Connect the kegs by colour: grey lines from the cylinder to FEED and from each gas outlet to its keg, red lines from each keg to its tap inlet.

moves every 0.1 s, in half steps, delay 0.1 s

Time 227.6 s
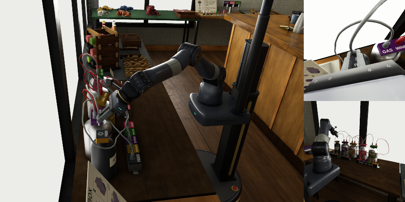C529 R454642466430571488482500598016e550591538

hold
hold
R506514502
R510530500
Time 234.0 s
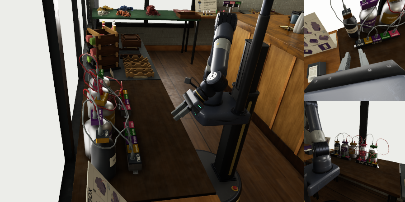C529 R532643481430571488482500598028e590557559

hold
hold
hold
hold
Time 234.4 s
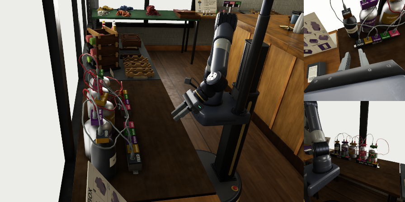C529 R532644481430571488482500598028e590557558

hold
hold
hold
hold
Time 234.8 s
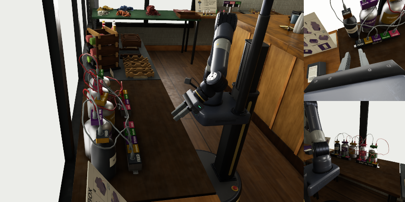C529 R532644481430571488482500598028e590557558

done
